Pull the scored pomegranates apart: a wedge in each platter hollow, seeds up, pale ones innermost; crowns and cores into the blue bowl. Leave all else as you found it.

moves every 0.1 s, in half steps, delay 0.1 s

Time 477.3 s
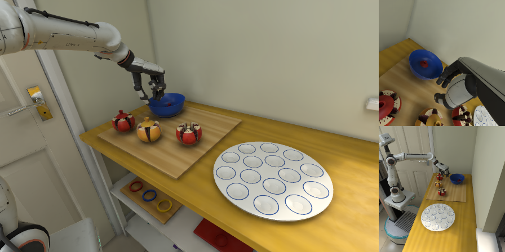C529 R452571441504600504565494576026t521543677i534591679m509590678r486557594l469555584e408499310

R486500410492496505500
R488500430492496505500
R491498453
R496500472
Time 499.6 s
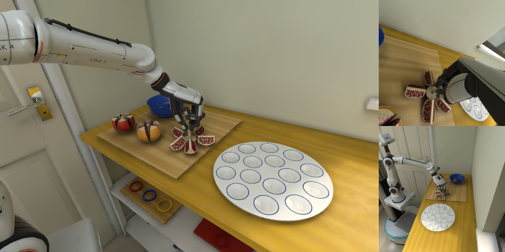C529 R490588414500600500595500530002t521555677i534580679m509577678r486557588l470556579e412500311

R494426515500496500500r500501496l500501497
R485420528500492500500t502507498
R477428547500490500500r500501497l500501498
R469444563501488498500i498494498r499502498l500501498
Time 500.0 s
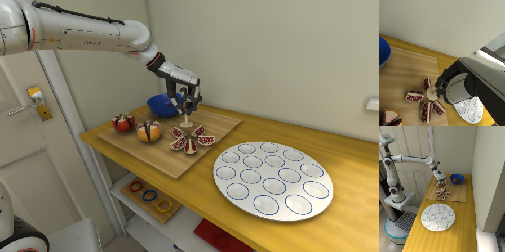C529 R488570420501600500594499534002t521555676i534579679m509577678r486558583l469558575e412500312

R464464576503486499500t502508498r499502498l500501498
R460474583503484499500r500502498l500501498
R457486588503482499500m500498499r500502498
R455494592504482498500
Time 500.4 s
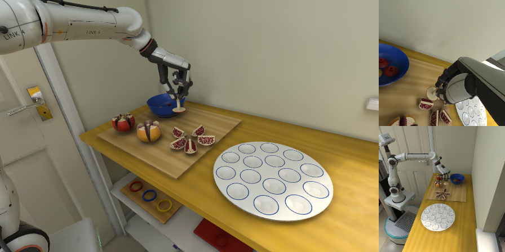C529 R479564439502600501589498545001t521555677i534580679m509577678r486560581l469559573e414502322

R456498593504484498500
R457498591504484498500
R457500588504484498500
R455500592505484499500
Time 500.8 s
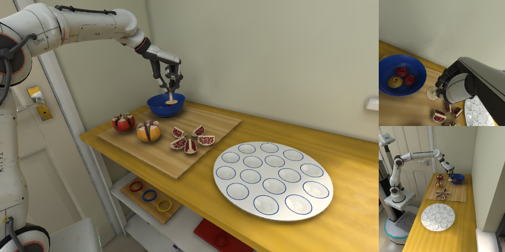C529 R470564459504600502583496556001t521555677i534580679m509577677r486561580l469559573e415507336

R457500591505484499500
R457498591505482499500
R458498589505484499500
R456500590504484498500
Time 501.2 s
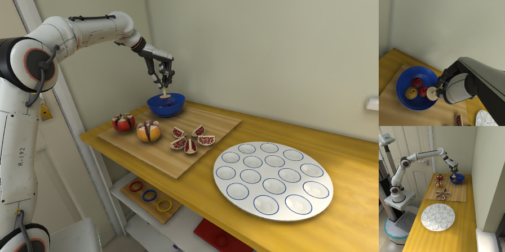C529 R461564477505600504576494564001t521555677i534580679m509577677r486561580l469559573e415513347

R462506580504486498500
R469516568505488499500
R479532546504492500500
R487548530503494499500
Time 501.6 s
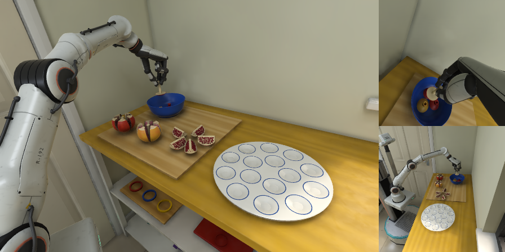C529 R454567494506600505570492571001t521556677i534580679m509577677r486561580l469559573e415525362

R495558513
R499562502
R502556497
R502544497
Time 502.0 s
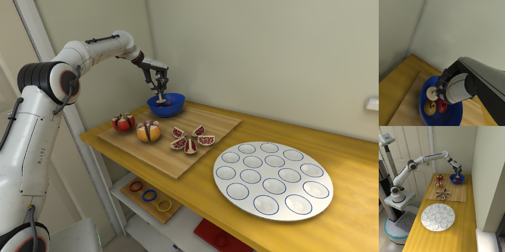C529 R452580497506600505568492573001t521556677i534580679m509577677r486561580l469559573e414527364

R500524496
R500514496t502506499r500500499
R499504497t501502499i500498499m500499500
R499504497t500499500i500501500m500501500r500500501
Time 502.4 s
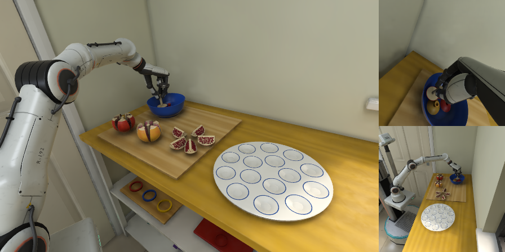C529 R452586497506600506568491573002t521555677i534580679m509577678r486561580l469559573e414526363

Rr500500501
Rt500498500i500502500m500502500
Rt500498500i500502500m500503500r500500499
Rt500495500i499505500m500506500r500500501l500499501
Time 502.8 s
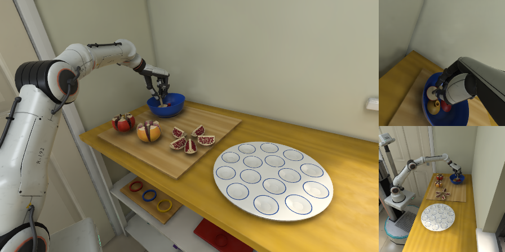C529 R452586497506600506568491573007t521553677i534582679m509579678r486561581l469559573e414526363

Rt500490500i499509500m500511500r500497504l501497504
Ri500507499r500496506l501498508
Rr500496506l500500506
Rt501498500r500497505l500499503
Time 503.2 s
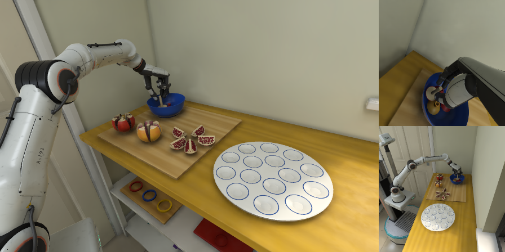C529 R452586497506600506568491573025t521544677i534590678m509589678r486557586l469556579e414526363

Rr500500503l500500502
Rr500500503l501500502
Rl501500502
Rr500500502l501500502
R499494497r500501502
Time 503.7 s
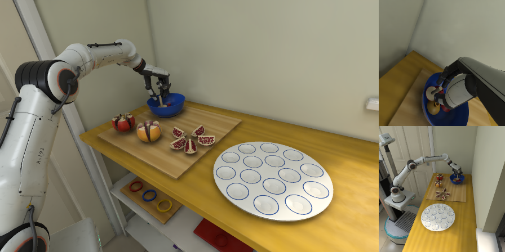C529 R452586497506600506568491573026t521543677i534590678m509590678r486556591l470556582e414526363

R498486496l500499502
R498476496r500501502
R499470497
R501470498
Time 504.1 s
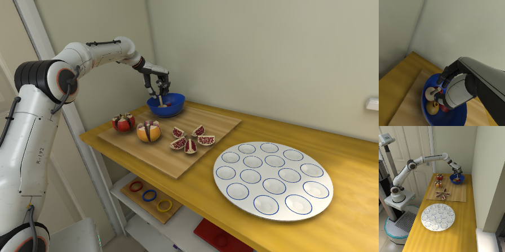C529 R452582497506600506568491573026t521543677i534590678m509590678r486557594l469555585e414526362

R499474497
R499482497
R499490497
hold
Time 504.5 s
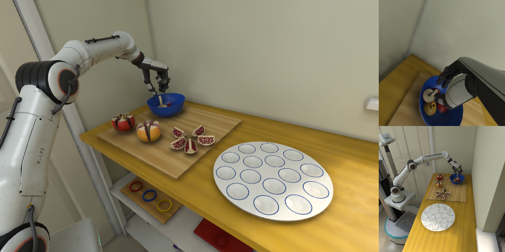C529 R452579497506600506568491573026t521543677i534590678m509590678r486557594l469555585e414527363

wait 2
Rt500499500i500502501
Rt500488502i499515503m499490492
Rt499468503i495534504m498474469
Rt500457501i491545500m499472446
Rt501458497i493539496m500485445
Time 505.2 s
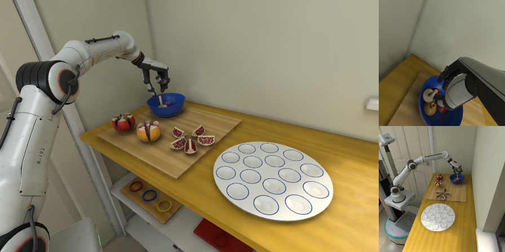C529 R452579497506600506568491573052t521520680i531618682m507568654r486557594l469555585e414527363

Rt501472495i497522494m501500466
Ri495509497m501502485
Rm501501494
hold
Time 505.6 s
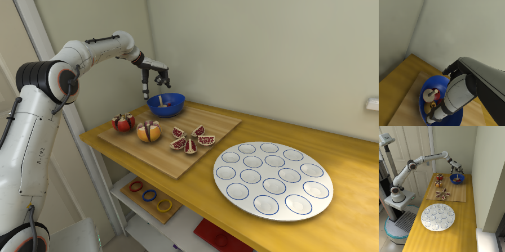C529 R452579497506600506568491573097t522485675i523645678m508562608r486557594l469555585e414527363

hold
hold
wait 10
R504496489t500510502i500494501
R512496477t500516502i500489501
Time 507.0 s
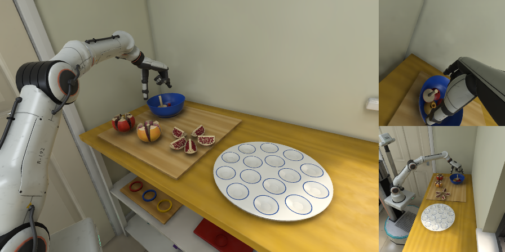C529 R453579496506600506568491573095t522487676i521643678m509562605r486557594l469555585e414526362

R525496459499498502500t500515501i500490500
R535496446499496502500t499511500i500493499
R547496430499496502500t499510499i500492499
R554496418498496503500t500511500i500489500
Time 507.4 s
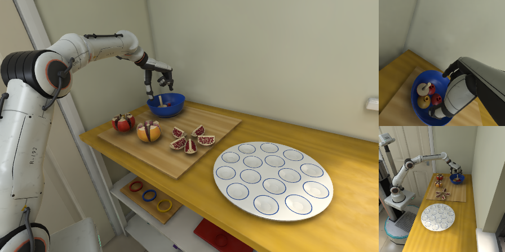C529 R460579485506600505567492574070t521505677i521630678m509562605r486557594l469555585e416517352

R556496415498496503500t500511500i500488500
R557498413496494502500t500504500i500496500
R557498413t500503500i500497500m500500499r500500499l501500499
R556496415496496502500t500499500i500498500m500499500r499500500l501500500
